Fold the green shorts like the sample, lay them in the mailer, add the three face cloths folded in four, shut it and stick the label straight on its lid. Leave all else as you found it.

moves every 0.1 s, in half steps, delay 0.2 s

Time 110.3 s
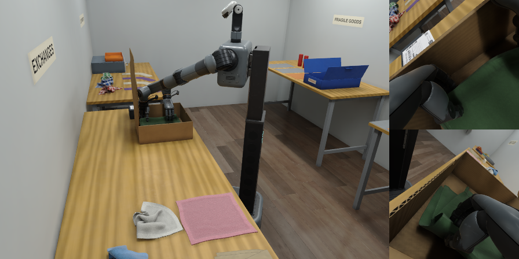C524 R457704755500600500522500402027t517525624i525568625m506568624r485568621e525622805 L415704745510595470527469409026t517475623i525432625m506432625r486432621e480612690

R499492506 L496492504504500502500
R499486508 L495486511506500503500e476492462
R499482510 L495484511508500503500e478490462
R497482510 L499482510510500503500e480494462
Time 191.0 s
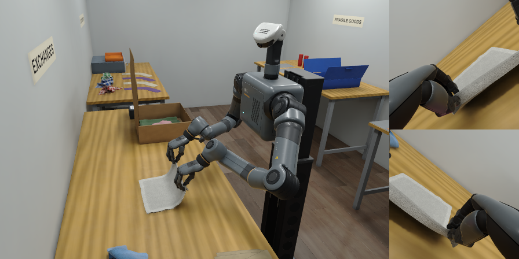C524 R477693576487599497404487475000t514536624i524550625m506552625r487547621e559663655 L490692524487599498597513518000t519455621i525439625m506439625r487447621e571640453

R539536512501500492500 L543536510501500492500
R541534512503500492500 L543532508501500492500
R539526512505500489500 L539524506501500488500
R535516511505500486500 L537518507503500486500
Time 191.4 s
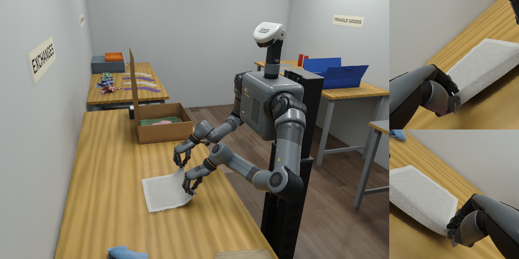C524 R486700578493600498404492475000t514536624i524550625m506552625r487547621e566662658 L500699526492600499598508518000t519456621i525439625m506440625r487447621e576642454

R533512511504500484500 L537514507503500484500
R531514511504498484500 L535514507503500484500e500498498
R521518508503498488500 L520518502501500488500
R506524503503500494500 L506522497501500492500
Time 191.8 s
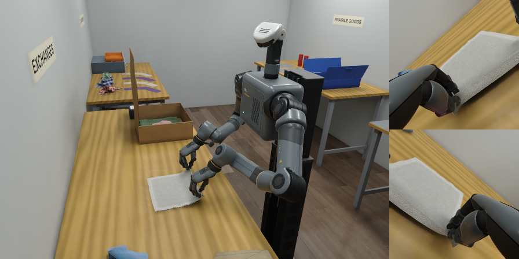C524 R493703580504600501403504474000t514537624i524550625m506552625r487547621e568661659 L508703529503600501598497518000t519456621i525439625m506440625r487447621e577643454

R498526502504500496500 L500526498501500494500
R496524500502500496500 L500524496500498496500
R498514500 L500514496500498496500
L502506498500500498500
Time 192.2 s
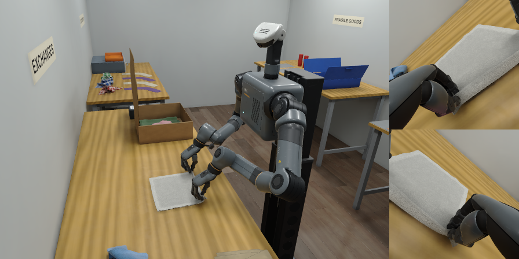C524 R494708580508600502404508474000t514537624i524550625m506552625r487547621e568662658 L508708529507600502598492518000t519456621i525439625m506440625r487447621e576644455

R500502502
R500502502
Rt507535483i498479489r500501500 Lm500512495
Rt505522490i499491495m500498497r499508502 Lt501488494i499512495m500505497r499493501
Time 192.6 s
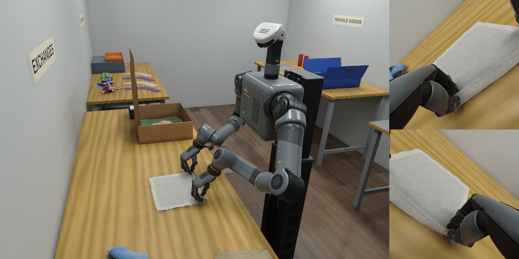C524 R494709580508600502404508474000t514537624i524550625m506552625r487547621e568662658 L508708529508600502598492518000t519456621i525439625m506440625r487447621e576644455

Rt503496499i501512501m500515500r498519502 Lt499512501i501494499m500491499r499485501
Rt502477500i502526500m500525500r497528501 Lt498529503i502482500m500484499r498476500
Rt502473501i503526500r498521499 Lt498532503i502481500m500485500
Rt501480501i502520499m500515500r499510498 Lt499522501m500488500r499488499
Rt500493500i501508499r499507499 Lt500508500i500496500
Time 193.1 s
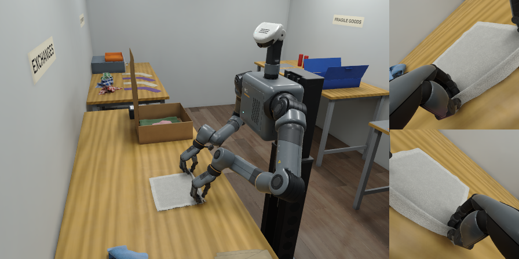C524 R494709581508600502404508474027t517525623i525568625m506570625r485571623e568662658 L508709528508600502598492518029t518474623i526428625m506428624r485428622e576644455

Lt500501500
Rr500503500 Lr500499500
Rt500501500
hold
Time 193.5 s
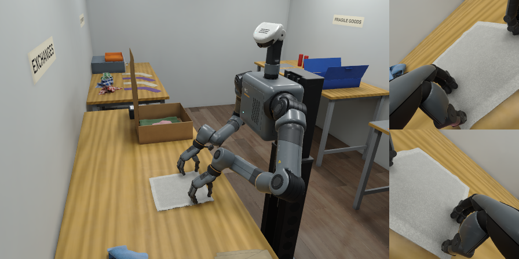C524 R494709581508600502404508474050t517514624i527580624m506580625r484580621e568662658 L508709528508600502598491518050t517487623i527420625m506420624r484420621e577644455

hold
hold
L500498500
R502498500
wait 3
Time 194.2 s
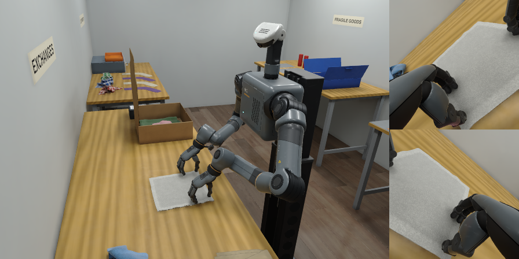C524 R494709581508600502404508474050t517514624i527580624m506580625r484580621e568662658 L508708528508600502598491518050t517487623i527420625m506420624r484420621e576644455

R500498500 L502498502
R502488500 L502488502500498502500
R504476500498500502500 L502476502
R504472500498500504500 L502472502498498504500
R502470500499500506500e497494506 L500470504499498506500
R493462495499500506500 L492462503499496506500
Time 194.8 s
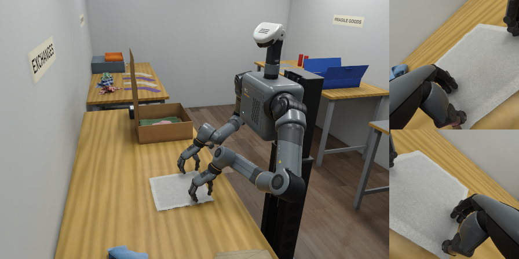C524 R495705580507600501404507474050t517514624i527580624m506580625r484580621e569661658 L509705529507600502598493519050t517487623i527420625m506420624r484420621e577644454

R485454487499500506500 L482452500499494506500e482494500
R483450486499500506500 L478450500499492506500e478494500
R483452488499500506500 L478454500499494506500
R489470493 L488472499
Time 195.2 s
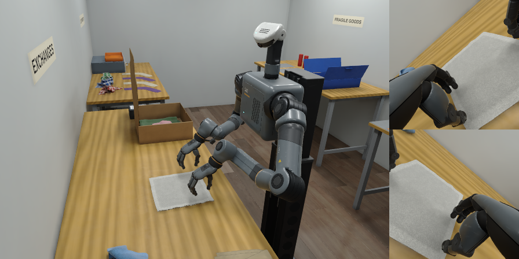C524 R493696579502600500403502474050t517514624i527580624m506580625r484580621e566662658 L506696529502600501597498523050t517487623i527420625m506420624r484420621e574643454

L498490500498498500500
hold
R500500500 L500500502500500500500
R496504496m500499500r500499500 L494504499t500499500r500501500
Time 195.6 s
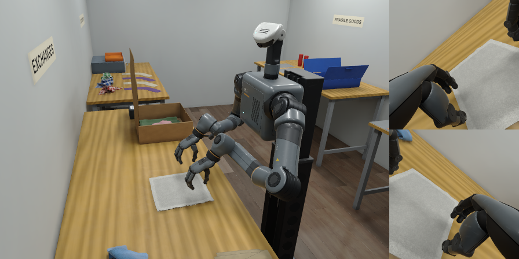C524 R491691577500600500403500474050t517514624i527580624m506580625r484580621e564663657 L504691529500600500597500525050t517487623i527420625m506420624r484420621e573643455

R471522489t500505499i500498500m500498499 L469522493t500495500i500503500m500501500
R444542479t500501500i500499500m500499500 L440542485t500499500i500501500
R429550474 L428550483
R433548476 L430548484e471502513
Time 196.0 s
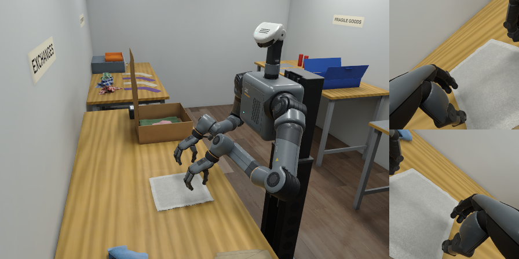C524 R487694576500600500403500474047t517516623i527579624m506579624r485579621e559664653 L500694528500600500597500525047t517484623i526422625m506420624r485421621e570644456

R460528486 L459528490
hold
R502498500 L504498500
hold
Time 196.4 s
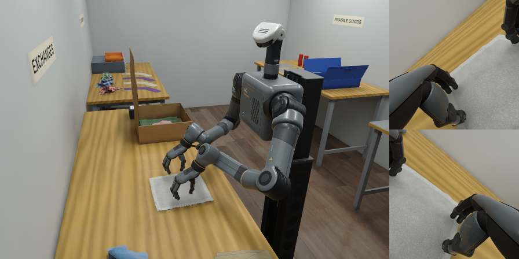C524 R475703572500600500403500474048t517515624i527579624m506579625r485579621e553666649 L487702525501600500597499525048t517485623i526421625m506421624r485421621e566644458

hold
hold
L498502500
R500500500
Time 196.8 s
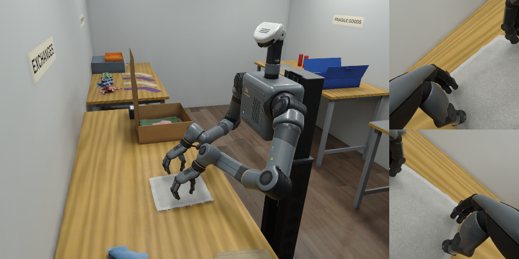C524 R475702572500600500403500474048t517515624i527579624m506579625r485579621e554666649 L488702525500600500597500525048t517485623i526421625m506421624r485421621e566644458

L500500500
hold
hold
R498514498 L498512498
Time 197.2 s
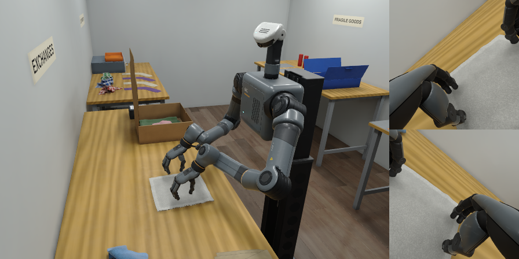C524 R475702572500600500403500474048t517515624i527579624m506579625r485579621e553666649 L488702525500600500597500525048t517485623i526421625m506421624r485421621e566644458

R496528496 L496526498
R494534497 L494532501
R494532497 L494530501
R498524498 L498522500
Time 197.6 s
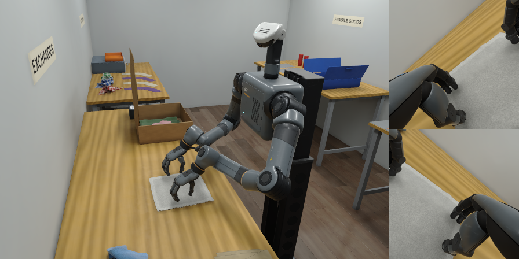C524 R475706571500600500403500474048t517515624i527579624m506579625r485579621e554666648 L487706525500600500597500525048t517485623i526421625m506421624r485421621e566645459

R500516500 L500516500
R500514500 L500512500
R500512500 L500512500
R500512500 L500512500
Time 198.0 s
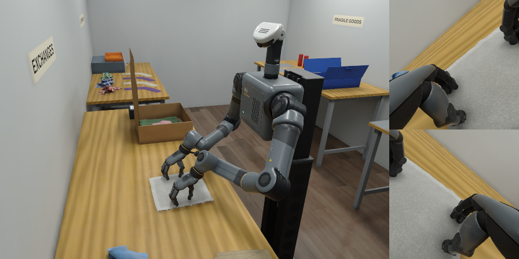C524 R474711571500600500403500474048t517514624i527579624m506579625r485579621e554666647 L486710525500600500597500525048t517486623i526421625m506421624r485421621e567647460

R500512500
hold
Li500499500m500500501
Rt500503500i500497500m500497500r500497500 Lt500497500i500503500m500502501r500503500
Rt500505500i500495500m500495500r500495500 Lt500495500i500505500m500505500r500505500
Rr500495500
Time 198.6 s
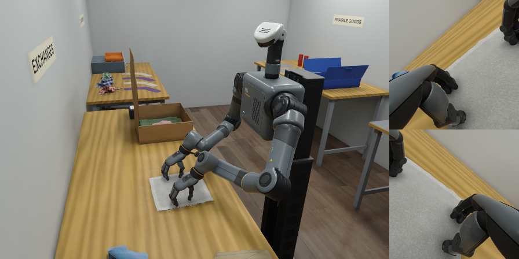C524 R474711571499600499403499474048t516514623i526579624m506579625r485578621e554666647 L486710525499600500597501525048t517486623i526422625m506421625r485421621e567647461

Ri500496500m500495500r500495500 Li500505500m500505500r500505500
Rt501505500i500496500m500495500r500495500 Lt500495500i500505500m500505500r500505500
Ri500496500m500495500r500494500 Li500505500r500505500
Rt501505500i500496500m500495500r500494500 Lt501495500i500505500m500505500r500505500
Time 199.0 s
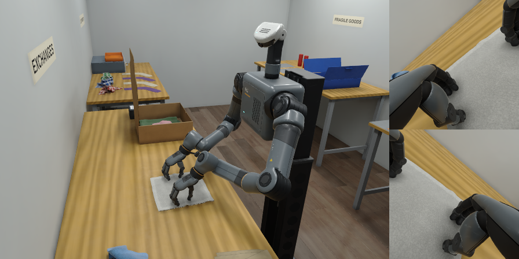C524 R474711571500600499403500474041t516515624i526574624m506573624r485572621e554666647 L486710525499600500597501525040t516484623i526427625m506427624r485428621e567647461

Rt501506500i500496500m500496500r500494500 Lt501495500i500505500m500504500r500505500
Ri500496500m500496500r501494500 Lt501495500i499505500m500504500r500505500
Rt501507500i500496500m500496500r501494500 Lt501494500i499506500m500504500r500505500
Rt501502500i500496500m500496500r501494500 Li499506500m500504500r500505500
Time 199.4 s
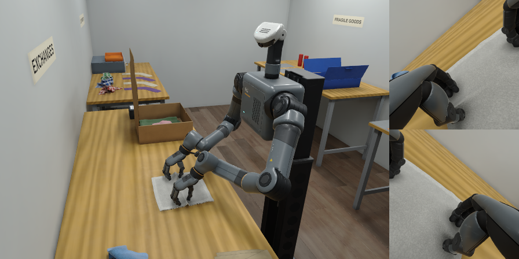C524 R474711571500600499403500474035t516516624i526569624m506568624r486564621e554666647 L486710525499600500597501525033t516481624i525432625m506432624r486434621e567647461

Ri500496500m500496500r501494500 Lt500494500i499506500m500504501r500505500
Ri500496500m500496500r501494500 Lt500493500i499506500m500504501r500505500
Ri500496500m500496501r501494500 Lt500493500i499507500m500505500r500505500
Ri500495500m500496501r501494499 Lt501493500i499507500m500506500r500505500
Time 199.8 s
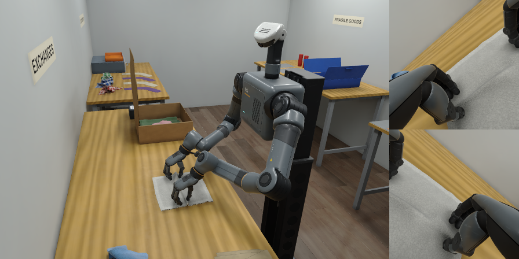C524 R474711571500600499403500474031t516516624i525564625m506563624r487557621e554666647 L486710525499600500597501525023t516477624i525438625m506436625r486440621e567647461

Ri500495500m500496500r501494499 Lt501492499i499508499m500506499r500505500
Ri500495500m500495500r500495500 Lt500492499i499508499m500505500r500505500
Ri500495500m500495500 Lt500493500i499508499m500505500r500505500
Ri500495500m500495500 Lt500498500i499507499m500505500r500505500
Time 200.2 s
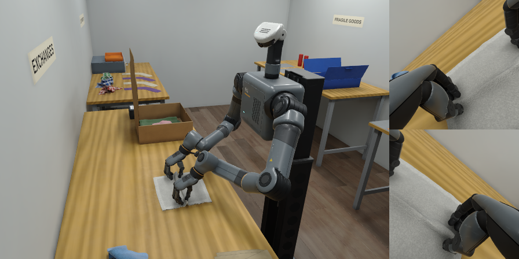C524 R474711571500600499403500474026t516516624i525559625m506557624r487549621e554666647 L486710525499600500597501525010t516471624i524445625m506443624r487447621e567647461

Ri499494500m500495500 Li500502499m500505500r500504500
Ri499494500m500496500 Lm500506500
Ri499494499m500496500 Lm500506499
Rt501513499m500499500 Lt501488497i499506498m500502498
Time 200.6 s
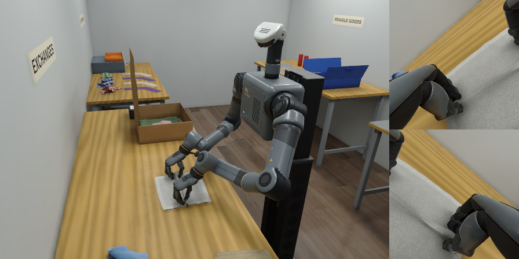C524 R474711571500600499403500474020t516516624i524553625m506551624r487548621e554666647 L486710525499600500597501525007t516471624i524448625m506448625r487452621e567647461

Rt502527495i499489495m500496498 Lt503475492i499513495m500504496
Rt504539489i499483492m500492496 Lt504464485i498519491m500508495
Rt504536486i499482491m500491495 Lt505463483i498520490m500509495
Rm500491496 L500512498
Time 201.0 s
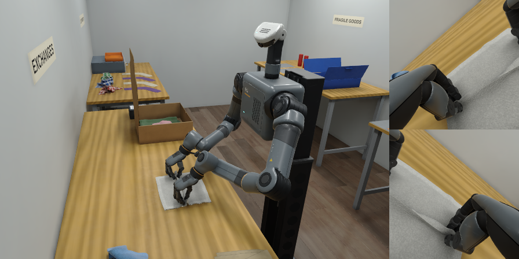C524 R474711571500600499403500474002t517529623i523547623m506548623r487548621e554666647 L486710525500600500597500525002t516468624i524450624m506449624r487452621e567647461

Rt504533486i498481490m500490495
Rt504534486 Li498521490m500510495
Rm500490495 Lt505464483
hold
R498508502 L500510498t505463483
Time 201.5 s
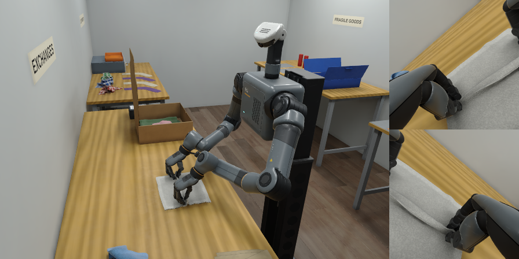C524 R474711571500600499403499474001t517529623i523547624m506547623r487548621e554666647 L486710525499600500597500525001t516467624i524450625m506450624r487452621e567647461

R498494502t504535486 L500496498m500510495
R498478502e493496509 L500480498
R498466502 L498468498i498522489
R500460502t504535485 L500462500e493484489
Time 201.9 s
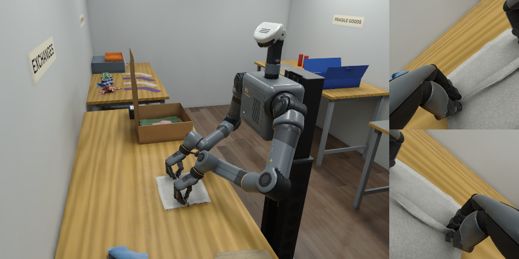C524 R474710571500600500403500474001t517530623i524548624m506547624r487548621e553666648 L486709525500600500597500525000t516467624i524450625m506450624r487452621e567646460

R502460502 L502462500
R500460502 L500462500t506463483m500510495
R491456507500500502500 L490456505500502502500
R483450512498500504500 L483450508498504504500
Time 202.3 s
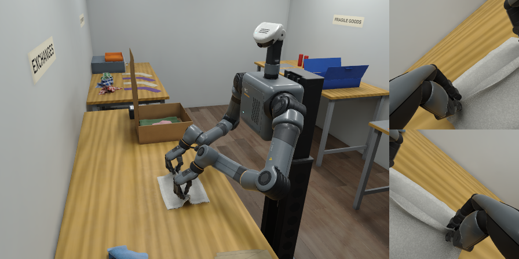C524 R474702571500600500403500474001t517530623i524548624m506547624r487548621e552666648 L486701525500600500597500525000t516467624i524450625m506450624r487452621e565644458

R481446514498500504500 L481448510498504504500m500511495
R481446514501500506500 L481446512499504506500e476486500
R479448514499500506500 L481446512499502506500e474484500
R479448514498500504500 L481448512498502504500t506462483
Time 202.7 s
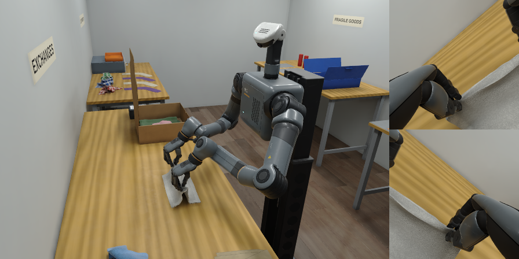C524 R470690573497600499403496474001t517530623i524548624m506547624r487548621e549665649 L483690527497600500597503523000t516467624i524450625m506450625r487452621e561641458

R481446514499500506500 L481448512498504504500
R477450516499500506500 L477450514499504506500m500511494
R464468525499500506500 L466468523497504508500t506462482
R451488537499500508500 L451488535497502508500
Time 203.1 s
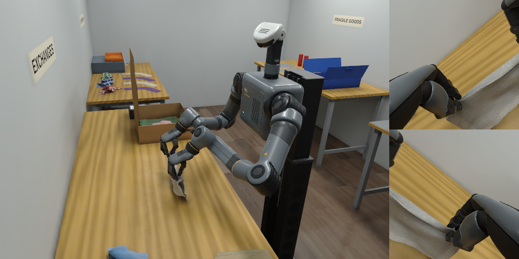C524 R466679576492600497404492475001t517530623i524548624m506547624r487548621e545663650 L478678530493600499598507521000t516466624i524450625m506450625r487452621e556639459

R444498543497500510500e494484527 L444498541499502510500
R442500546497500510500 L444500541499502510500
R444500543497500510500 L446498541497502510500e457498538
R446498543497500510500 L446498541497502510500e458494540
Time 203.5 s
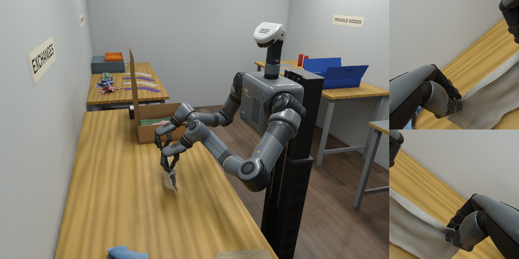C524 R455675584486599496404485475001t517530623i524548624m506547624r487548621e543660655 L468675538486599498597514519000t516466624i524450625m506450625r487452621e547640467

R446498543499500510500 L446498541499502510500e462496542
R444500543499500510500 L444498541499502510500e464498542
R442500546497500510500 L444498541499502510500e466498543
R444500545497500510500 L444500541499502510500e468496545
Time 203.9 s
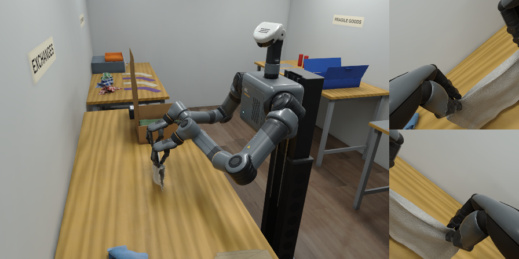C524 R443675593479598495406478475001t517531623i524549624m506547624r487548621e542658658 L456674547479598496596521517000t516466624i524450625m506450625r487452621e537639477

R444498543497500510500 L446498541499502512500e470492545
R444498543497500510500 L445498539499502512500
R444498543497502510500 L446498541499504510500
R448500541497502508500 L447498539497504510500
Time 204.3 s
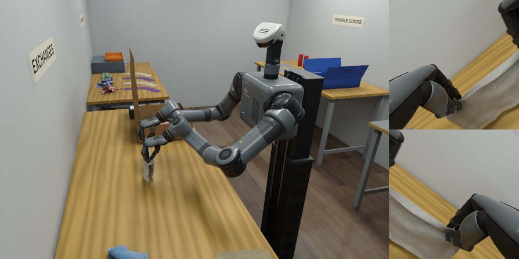C524 R430674602472596492408471475001t517531623i524549624m506547624r487548621e539655660 L443673557471596496594529516000t516466624i524450625m506450625r487452621e530637487

R468502527499500506500 L468500523
L491502507
hold
hold
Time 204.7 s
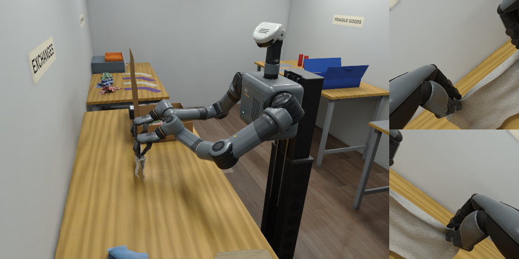C524 R421674609467594491409466476001t517531623i524549624m506547624r487548621e537654661 L434673563467594495593534514000t516466624i524449625m506450625r487452621e527636494

R500498500
R498500502
hold
hold
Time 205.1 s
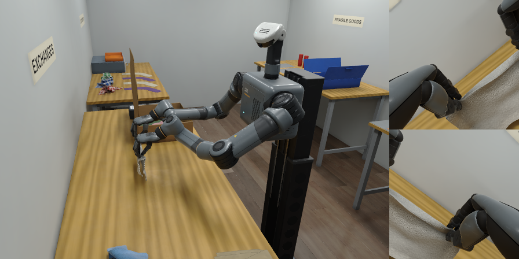C524 R422674609467594491409465476001t517531623i524549624m506547624r487548621e537654661 L434673563466594495593534514000t516466624i524449625m506450625r487452621e527636494

hold
hold
hold
hold
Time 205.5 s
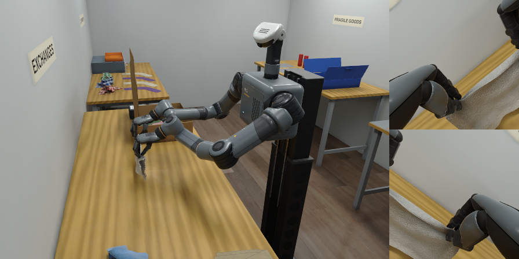C524 R422674609467594491409465476001t517531623i524549624m506547624r487548621e537654661 L434673563466594495593534514000t516466624i524449625m506450625r487452621e527636494

hold
hold
hold
hold
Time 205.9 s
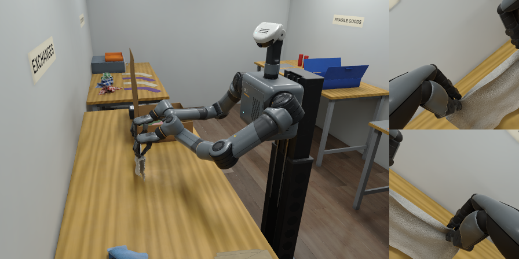C524 R422674609467594491409465476001t517531623i524549624m506547624r487548621e537654661 L434673563466594495593534514000t516466624i524449625m506450625r487452621e527636494

hold
hold
hold
hold
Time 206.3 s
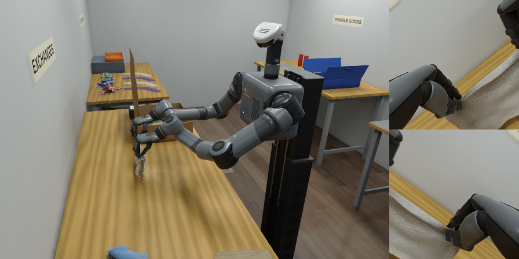C524 R422674609467594491409465476001t517531623i524549624m506547624r487548621e537654661 L434673563466594495593534514000t516466624i524449625m506450625r487452621e527636494

hold
hold
hold
hold
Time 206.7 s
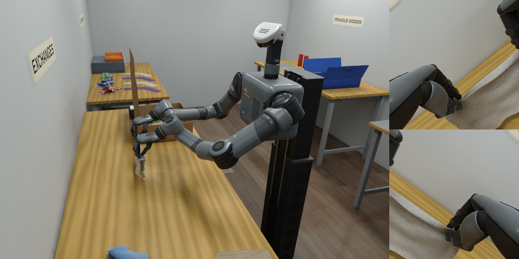C524 R422674609467594491409465476001t517531623i524549624m506547624r487548621e537654661 L434673563466594495593534514000t516466624i524449625m506450625r487452621e527636494

hold
hold
hold
hold
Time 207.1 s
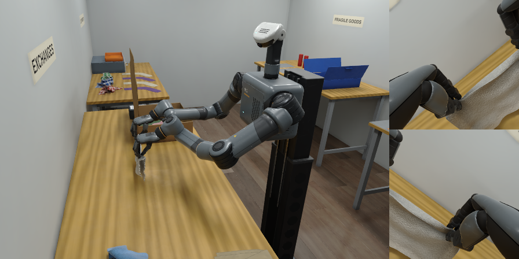C524 R422674609467594491409465476001t517531623i524549624m506547624r487548621e537654661 L434673563466594495593534514000t516466624i524449625m506450625r487452621e527636494

hold
hold
hold
hold
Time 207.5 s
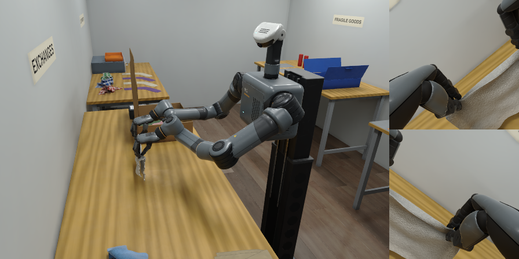C524 R422674609467594491409465476001t517531623i524549624m506547624r487548621e537654661 L434673563466594495593534514000t516466624i524449625m506450625r487452621e527636494

hold
hold
hold
hold
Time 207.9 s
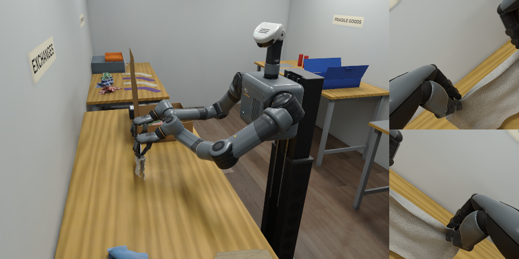C524 R422674609467594491409465476001t517531623i524549624m506547624r487548621e537654661 L434673563466594495593534514000t516466624i524449625m506450625r487452621e527636494

hold
hold
hold
hold
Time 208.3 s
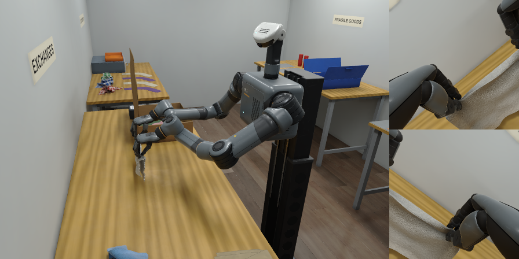C524 R422674609467594491409465476001t517531623i524549624m506547624r487548621e537654661 L434673563466594495593534514000t516466624i524449625m506450625r487452621e527636494

hold
hold
hold
hold
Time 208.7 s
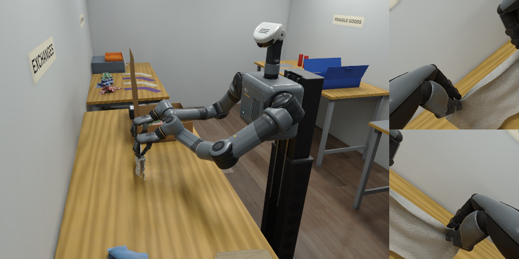C524 R422674609467594491409465476001t517531623i524549624m506547624r487548621e537654661 L434673563466594495593534514000t516466624i524449625m506450625r487452621e527636494

hold
hold
hold
R504512504 L504512502
